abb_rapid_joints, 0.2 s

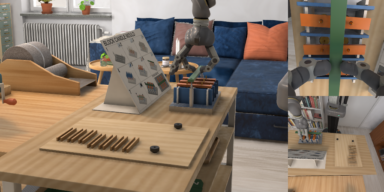R joints 8 25 -21 110 0 54 -61, 523 -219 908, 4 1 -100, 99 15 4, 14, tips 0 -20 158, 30 94 176, 0 17 161, -30 95 176. Torso joints 697. Camera -26 1428 1264, 41 -87 -26, -90 -43 -1
MoveAbsJ [8.3,24.5,-21.4,109.7,0.3,54.1,-61.1], vmax, fine, tool0;
g_MoveTo 14.0;
Set_thumb [0.0,-20.4,158.3];
Set_index [30.3,94.2,175.9];
Set_middle [0.0,16.9,160.6];
Set_ring [-30.3,95.1,176.0];
Set_torso [696.6];

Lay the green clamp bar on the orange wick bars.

MoveAbsJ [8.6,25.2,-21.1,110.1,1.1,52.9,-61.2], vmax, fine, tool0;
g_MoveTo 0.0;
Set_thumb [0.0,-12.6,154.1];
Set_index [30.3,94.3,175.8];
Set_middle [0.0,4.9,154.4];
Set_ring [-30.3,95.3,176.3];
